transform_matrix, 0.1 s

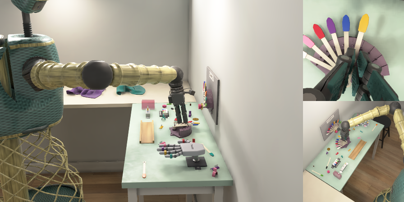R 710 -507 69, 15 -9 -98, -48 -88 0, 8. Camera -6 -1924 677, 35 89 -31, 93 -37 -2
matrix: 0.863 -0.482 0.151 0.710 -0.475 -0.876 -0.086 -0.507 0.174 0.003 -0.985 0.069; gripper: 0.008

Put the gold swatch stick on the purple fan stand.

matrix: 0.852 -0.483 0.202 0.708 -0.468 -0.876 -0.117 -0.506 0.234 0.005 -0.972 0.069; gripper: 0.005
